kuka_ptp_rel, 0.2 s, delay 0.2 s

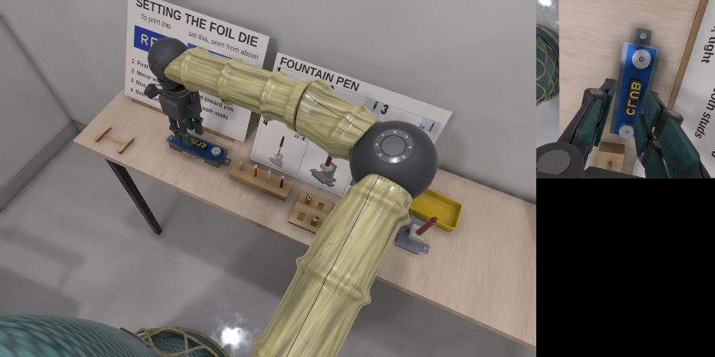R joints 110 8 76 95 109 78 -3, 651 206 98, 0 -1 -100, 100 -7 0, 32. Torso joints 502. Base. Camera 244 -206 801, 47 20 -86, 46 -88 5

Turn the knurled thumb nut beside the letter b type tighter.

PTP_REL {A1 -1.65, A2 -0.83, A3 1.58, A4 -0.56, A5 -1.88, A6 1.03, A7 -20.98}
